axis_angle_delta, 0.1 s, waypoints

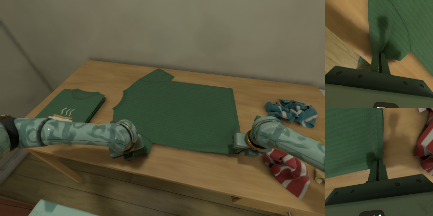R 457 -242 853, 21 0 -98, -1 -100 0, 3. L 351 199 854, 18 12 -98, 53 -85 -1, 4. Base. Head 12 48. Camera 131 16 1409, 66 14 -74, 21 -98 0

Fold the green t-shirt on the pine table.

right position: -0.1 0.0 -0.1; rotation: 0.17 -0.91 0.38 0.7; gripper: 0.0
left position: 0.0 0.0 0.0; rotation: 0.14 0.88 0.45 0.3; gripper: 0.5
base: -0.1 0.0 0.0
head: 0.2 0.0
